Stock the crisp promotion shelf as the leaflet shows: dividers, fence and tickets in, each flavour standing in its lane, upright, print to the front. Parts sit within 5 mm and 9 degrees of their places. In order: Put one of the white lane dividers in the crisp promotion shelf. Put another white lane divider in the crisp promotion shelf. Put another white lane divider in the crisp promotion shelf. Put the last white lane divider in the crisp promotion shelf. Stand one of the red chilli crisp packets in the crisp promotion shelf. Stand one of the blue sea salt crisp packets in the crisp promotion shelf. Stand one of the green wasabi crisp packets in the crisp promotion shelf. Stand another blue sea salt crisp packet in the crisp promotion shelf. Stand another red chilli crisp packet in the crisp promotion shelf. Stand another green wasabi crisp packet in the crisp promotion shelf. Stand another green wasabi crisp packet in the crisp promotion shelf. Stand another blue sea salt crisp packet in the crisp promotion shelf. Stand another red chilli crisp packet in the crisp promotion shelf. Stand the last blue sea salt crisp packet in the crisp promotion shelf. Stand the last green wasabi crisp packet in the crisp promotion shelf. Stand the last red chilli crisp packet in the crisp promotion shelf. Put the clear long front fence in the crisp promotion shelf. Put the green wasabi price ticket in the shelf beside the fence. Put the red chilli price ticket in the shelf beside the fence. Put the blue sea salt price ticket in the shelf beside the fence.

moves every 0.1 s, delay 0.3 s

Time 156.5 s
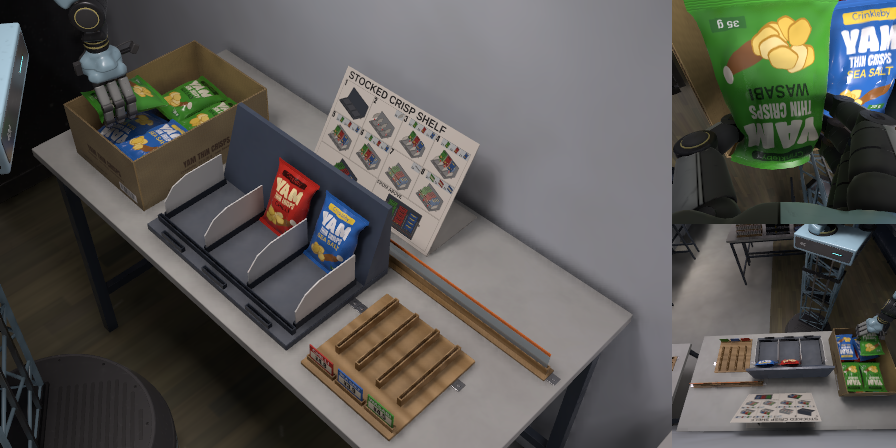C546 R360824676500600500556500417078t500447675i530548679m500548678r470547678e304656660

hold
hold
hold
hold
hold
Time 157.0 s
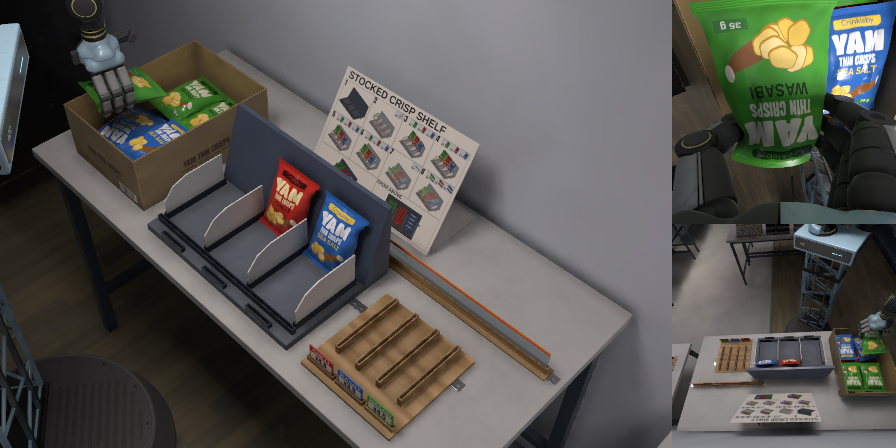C546 R360818676500600501556501417078t500447676i530548679m500548678r470547678e303651657

hold
hold
hold
hold
hold
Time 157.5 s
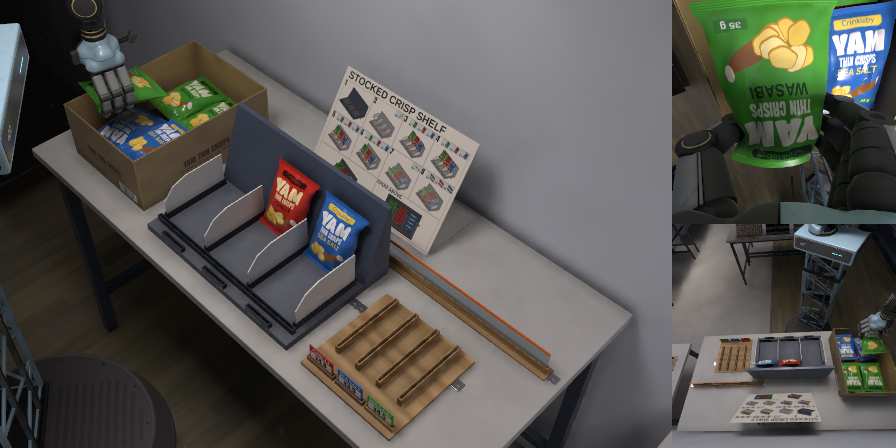C546 R360818677500600501556501417078t500447676i530548679m500548678r470547678e303651657

hold
R500498499
R502493498501503501500
R505488497502507503500
R510482494503514506500
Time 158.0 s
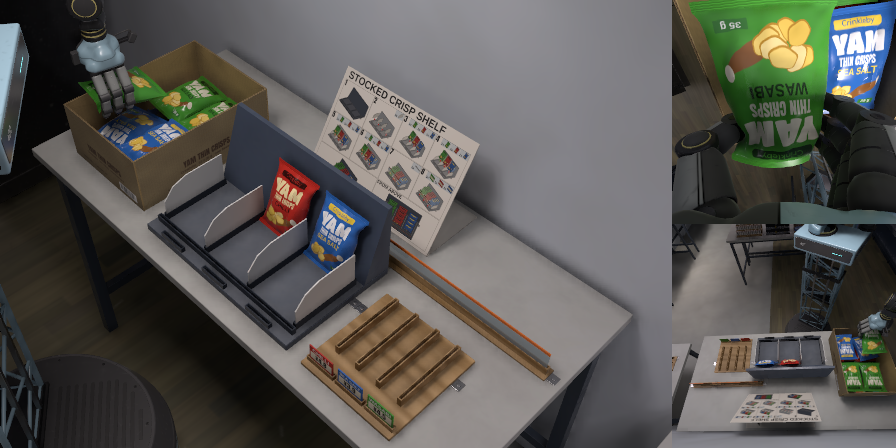C546 R360818676500600501556501417078t500447676i530548679m500548678r470547678e303651657

R516479490504521509500
R522478486505526511500e543477496
R527479484505529512500e548481496
R530482483505530513500e552486496
R532485481506530512500
